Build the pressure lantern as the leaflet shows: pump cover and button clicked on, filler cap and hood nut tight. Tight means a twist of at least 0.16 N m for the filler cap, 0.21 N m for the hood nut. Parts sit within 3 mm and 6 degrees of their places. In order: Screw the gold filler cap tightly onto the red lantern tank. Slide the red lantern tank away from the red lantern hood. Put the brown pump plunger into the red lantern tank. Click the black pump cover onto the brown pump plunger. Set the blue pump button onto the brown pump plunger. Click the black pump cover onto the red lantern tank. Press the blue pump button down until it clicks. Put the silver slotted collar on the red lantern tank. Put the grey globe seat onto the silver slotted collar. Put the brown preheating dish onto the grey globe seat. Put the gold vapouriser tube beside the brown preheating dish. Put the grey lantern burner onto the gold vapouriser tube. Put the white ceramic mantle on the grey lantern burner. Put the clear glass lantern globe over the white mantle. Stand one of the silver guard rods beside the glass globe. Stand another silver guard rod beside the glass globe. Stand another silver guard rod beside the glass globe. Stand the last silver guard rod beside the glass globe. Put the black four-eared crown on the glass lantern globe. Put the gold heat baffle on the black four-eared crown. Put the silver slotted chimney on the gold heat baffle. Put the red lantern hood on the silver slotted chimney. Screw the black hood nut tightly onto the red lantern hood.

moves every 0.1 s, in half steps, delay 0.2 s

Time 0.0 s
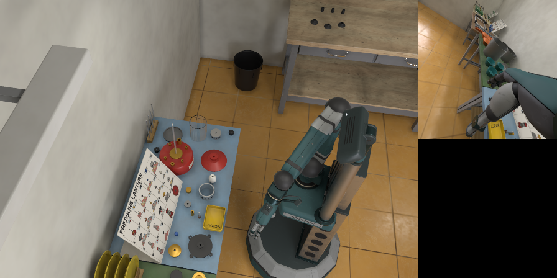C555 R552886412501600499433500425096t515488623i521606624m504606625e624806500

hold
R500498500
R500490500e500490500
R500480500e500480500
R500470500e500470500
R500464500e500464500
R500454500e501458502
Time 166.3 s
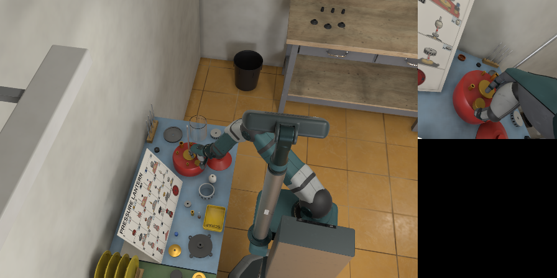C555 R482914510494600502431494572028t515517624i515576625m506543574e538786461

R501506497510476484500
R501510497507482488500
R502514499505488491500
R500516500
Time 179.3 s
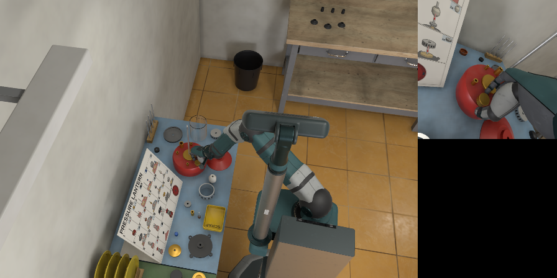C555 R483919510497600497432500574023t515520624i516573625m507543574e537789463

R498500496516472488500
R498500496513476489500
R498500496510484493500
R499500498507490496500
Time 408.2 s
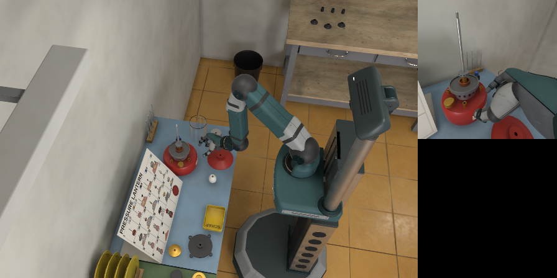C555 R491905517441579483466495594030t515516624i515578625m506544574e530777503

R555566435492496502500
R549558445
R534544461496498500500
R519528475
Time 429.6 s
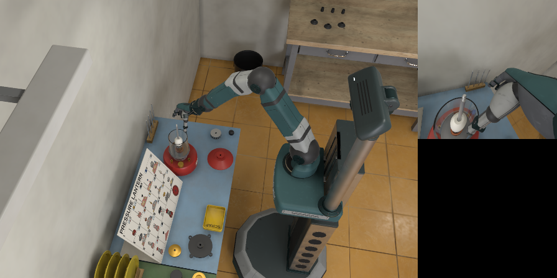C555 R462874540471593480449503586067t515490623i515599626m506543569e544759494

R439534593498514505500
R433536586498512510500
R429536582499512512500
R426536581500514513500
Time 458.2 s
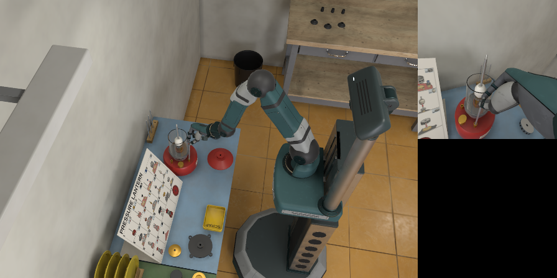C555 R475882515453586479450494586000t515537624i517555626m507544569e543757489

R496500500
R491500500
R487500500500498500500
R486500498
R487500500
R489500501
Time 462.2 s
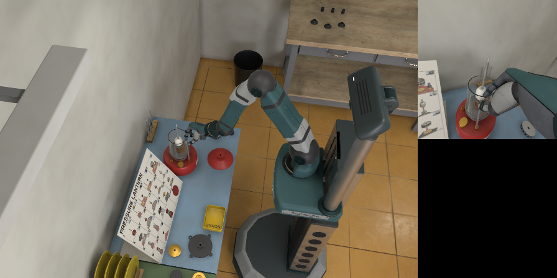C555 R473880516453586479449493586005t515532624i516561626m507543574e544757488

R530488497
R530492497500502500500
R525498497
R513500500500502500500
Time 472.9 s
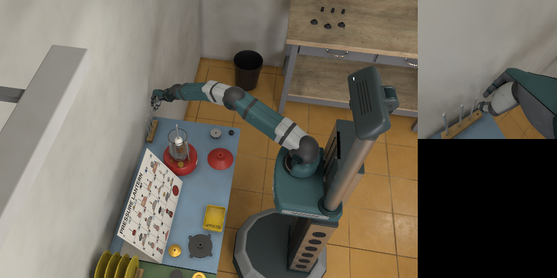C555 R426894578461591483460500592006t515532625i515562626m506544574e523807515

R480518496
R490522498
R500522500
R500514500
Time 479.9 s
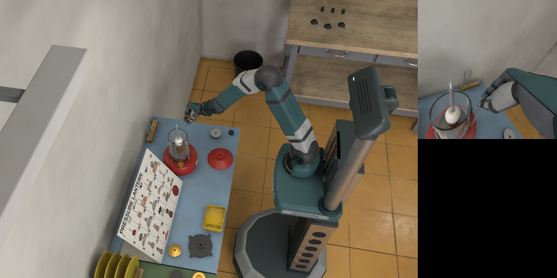C555 R472873538462591482457500590000t515538624i517555626m506544568e549755493

hold
hold
hold
R500500500
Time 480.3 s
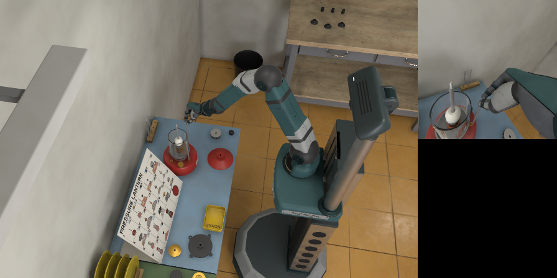C555 R472873538462591482457500590000t515538624i517555626m506544568e549755493

hold
hold
R497502499
R495506498
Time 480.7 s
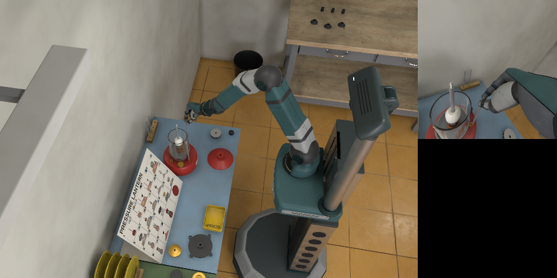C555 R471873538462591482457500590000t515538624i517555626m506544568e549755493

R494510496
R494514496500498500500
R495514498
R497514499
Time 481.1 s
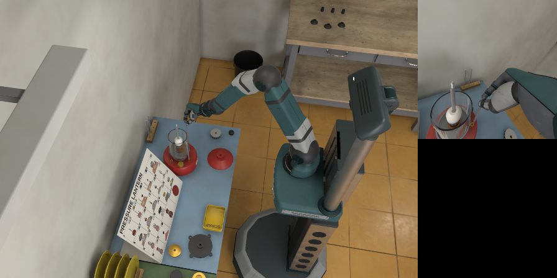C555 R471874538462591482457500590000t515538624i517555626m506544568e548756494

R499514498
R500512500
R500508500
R500504500
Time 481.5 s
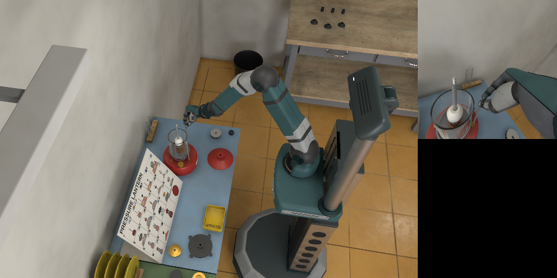C555 R470877537462591481456500590000t515538624i517555626m506544568e546758495

R500502500
hold
hold
hold
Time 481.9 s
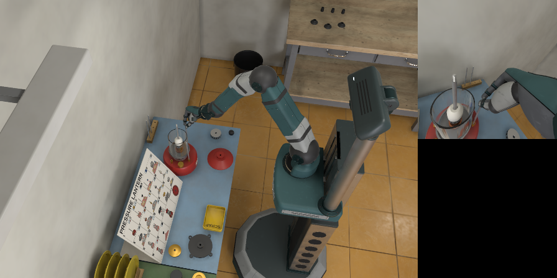C555 R470878537462591481456500590000t515538624i517555626m506544568e545758495

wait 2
R503506496
R504512496
R506516495
R506516495
R507512492
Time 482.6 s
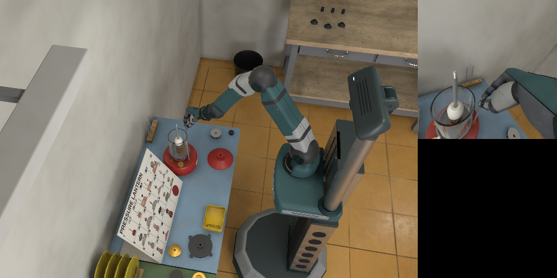C555 R471880537462591481456500590000t515538624i517555626m506544568e545759495

R509508491
hold
hold
hold
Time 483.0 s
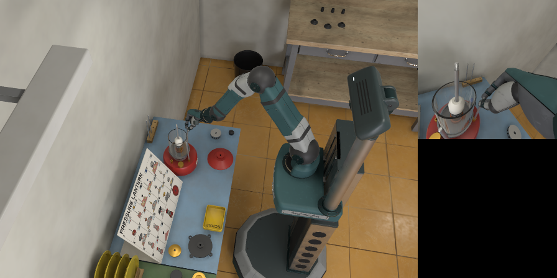C555 R472882535462591481456500590000t515538624i517555626m506544568e544760496

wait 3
Rt500502499i500498499
R500498500t501500500i500499500
R500496500t500498500i500502500
Rt500496500i500504500
R500496500t500494500i499507500m500500502
R500496500t500496500i499506500
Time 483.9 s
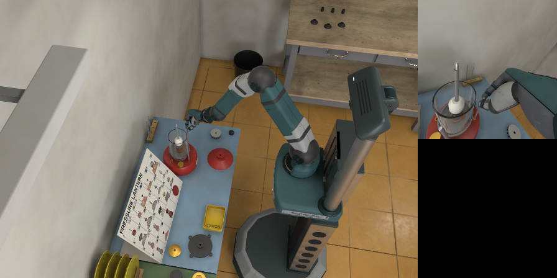C555 R472882535462591481456500590000t515537625i516556626m506544568e544759496

R500490500t500498500i499503500m500500502
R500484500m500500502
R504476504m500500502
R510474511500502500500m500500502
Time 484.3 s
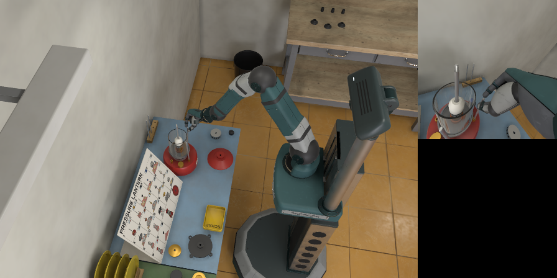C555 R472881535462591481456500590006t515532624i516562626m506544570e545759495

R512480516500504500500m500500502
R515492517500506500500m500500502
R511498513
hold
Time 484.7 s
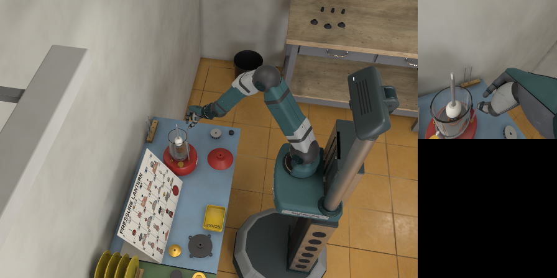C555 R474876537462591482457500590006t515532624i516562626m506544572e548756494

hold
hold
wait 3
R494494505
R485486514
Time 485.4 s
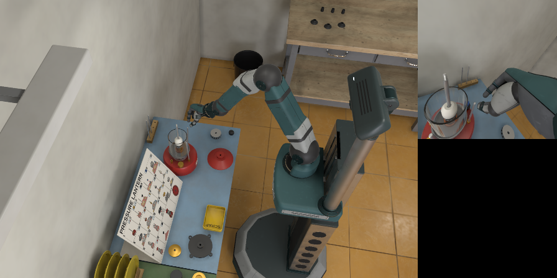C555 R475876539461591483459500591006t515532624i516562626m506544574e549756494

R467480528
R448480539
R431492550
R418508556502498499500
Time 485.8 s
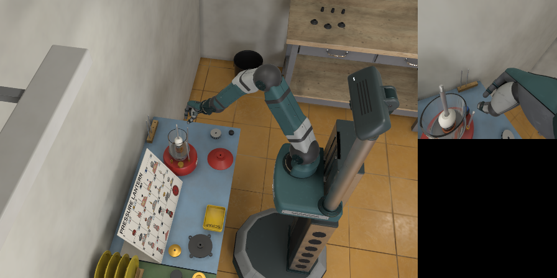C555 R470873543462591483459500591006t515532624i516562626m506544574e549756495

R414524556
R415534553500498500500
R416542551500498500500
R416548551502498499500
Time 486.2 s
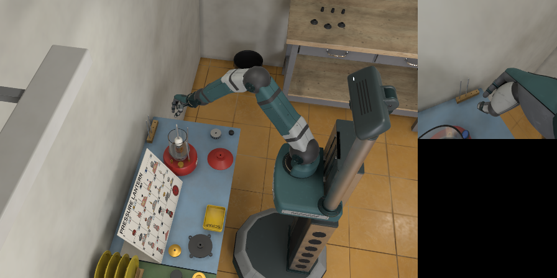C555 R454875553463591482458500591006t515532624i516562626m506544574e541765500

R417552550502496499500
R422554545
R431550541503496501500
R441544534503496501500
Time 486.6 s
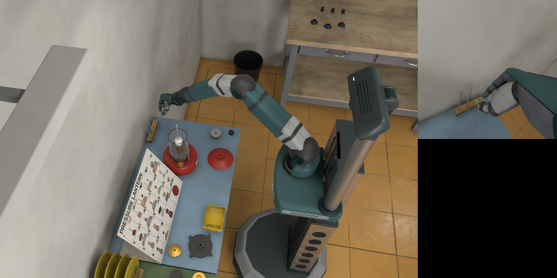C555 R437885563465592481456501590006t515532624i516562626m506544574e530782507

R456532524
R474522515
R490510507
R496504502500500500500
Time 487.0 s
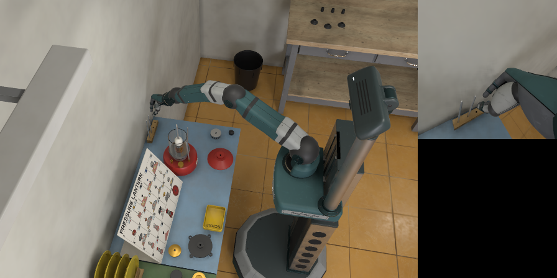C555 R426893569465592481454501589006t515532624i516562626m506544574e523800511

R500500500
hold
hold
hold
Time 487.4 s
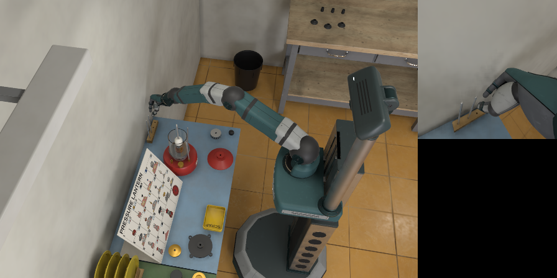C555 R425894569466592481454501589006t515532624i516562626m506544574e522803512

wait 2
R493500499500498500500
R486502498
R476506496500496500500
R472510494
R480516496
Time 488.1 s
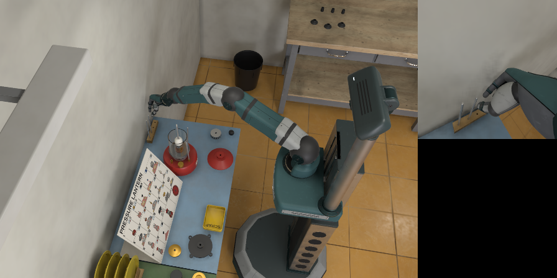C555 R424894569466592481453500588006t515532624i516562626m506544574e521804511

R493522499
R500522500
R500514500
hold
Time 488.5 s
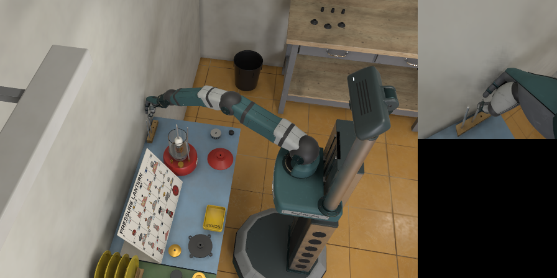C555 R420897569466592481452501588006t515532624i516562626m506544574e520810511

R500502500
hold
hold
hold
hold
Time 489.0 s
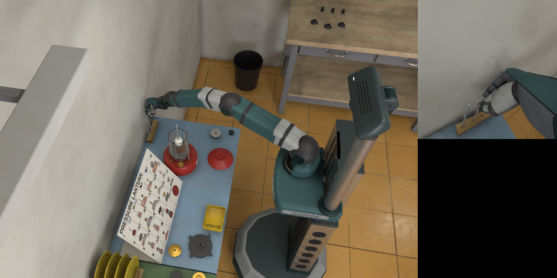C555 R420899569466592481452500588006t515532624i516562626m506544574e520812511

hold
Rt500505500i501494500
hold
Rt500505500i501494500
Rt500505500i501494500
Rt499505500i500494500
Rt500502499i500497498
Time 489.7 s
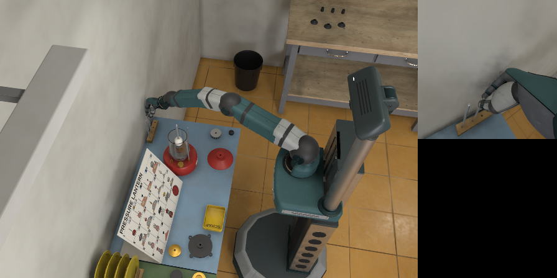C555 R420899569466592481452500588000t515536625i516556626m506544574e520812511

Rt500504498i500495498m500500498
Rt501504498m500500497
Rt501505499i501495499m500500497
Rm500500497
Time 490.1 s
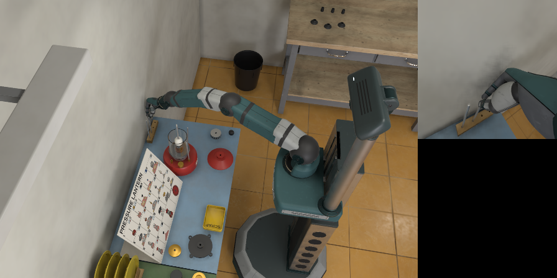C555 R420899569466592481452500588000t515537624i516555626m506544573e520812511

hold
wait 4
R500494500
R501486502
R501474502
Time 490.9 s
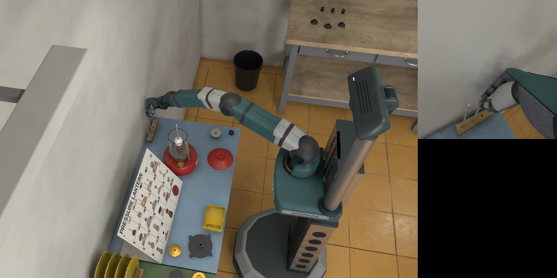C555 R420899569466592481452500588000t515537625i516554626m506544569e520812511

R501466502
R498466501
R498474501
R498484501
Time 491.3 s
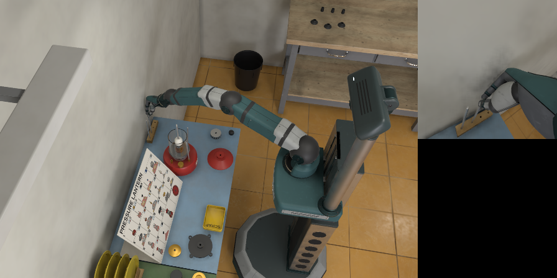C555 R420895569466592481452500588000t515537625i516554626m506544569e520808511

hold
hold
hold
hold
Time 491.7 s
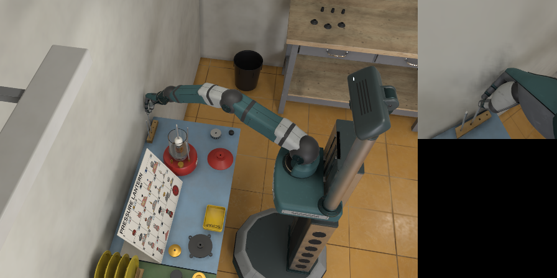C555 R419891569466592481452500588000t515537625i516554626m506544569e520806511

hold
hold
R509494496
R521484488
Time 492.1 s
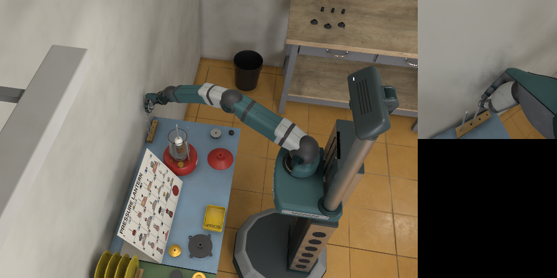C555 R419891569466592481452500588000t515537625i516554626m506544569e520806511

R536468473502498499500
R550456457
R554446438502494499500
R552442421502492499500
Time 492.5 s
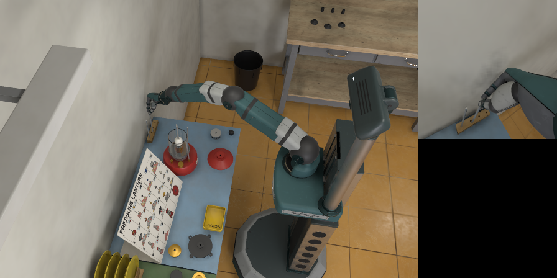C555 R423888567466592481452500588000t515537625i516554626m506544569e522798510

R545448406502490499500
R540460400501488497500
R537472404501488497500
R533480413499488498500
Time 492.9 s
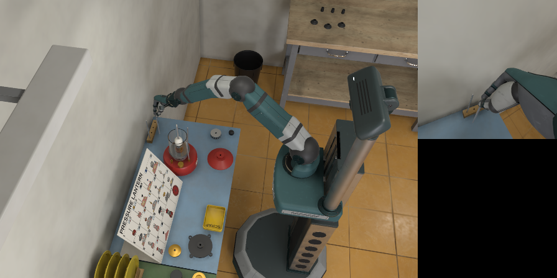C555 R434877552466592481448498585000t515537625i516554626m506544569e529777502

R526488436499492498500
R515494459499494498500
R507498479
hold
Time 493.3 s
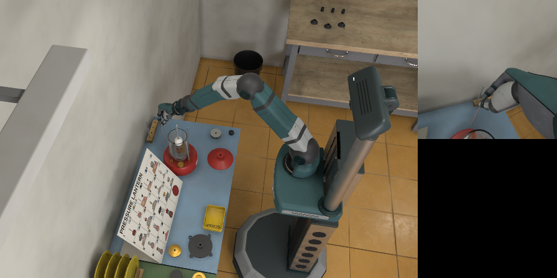C555 R441873535468593480442498581000t515537625i516554626m506544569e535767494

R498500496
hold
hold
hold
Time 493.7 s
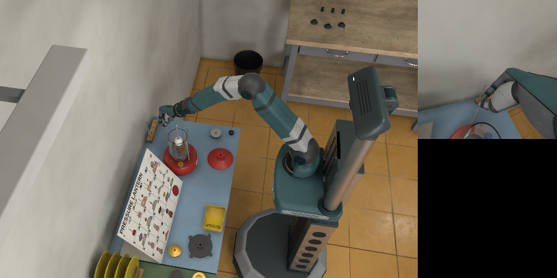C555 R442873533469593479441498580000t515537625i516554626m506544569e535765493

hold
hold
R503500501
R507502501
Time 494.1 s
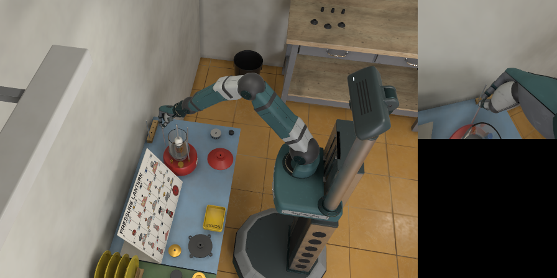C555 R442873533469593479441499580000t515537625i516554626m506544569e535765493

R515504504500502500500
R521504505
R523506506500504500500
R525508506
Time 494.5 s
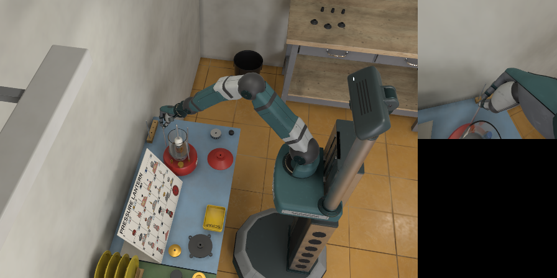C555 R444873533469593479441499581000t515537625i516554626m506544569e536765493

R518512505500502500500
R511514504
R504514503
R501512502
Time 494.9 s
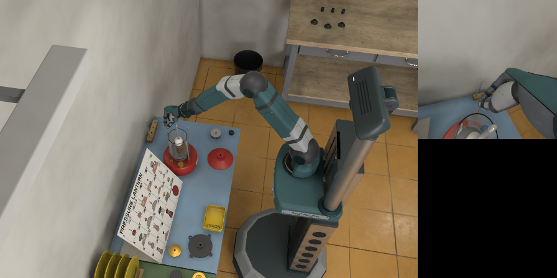C555 R448875534469593480443498582000t515537625i516554626m506544569e537764494

R500510500
R500506500
hold
R500500500
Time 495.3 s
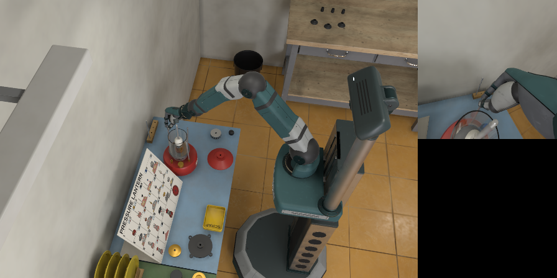C555 R448878534469593480443499582000t515537625i516554626m506544569e536765494

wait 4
R500500500
hold
hold
R500504500
R500508500
R497508499
R494506496
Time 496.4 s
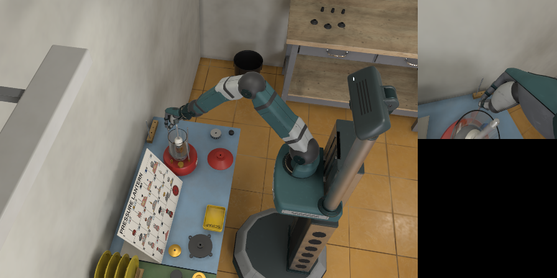C555 R448878534469593480443498582000t515537625i516554626m506544569e536766495

R493504495
R494502496500498500500
hold
hold
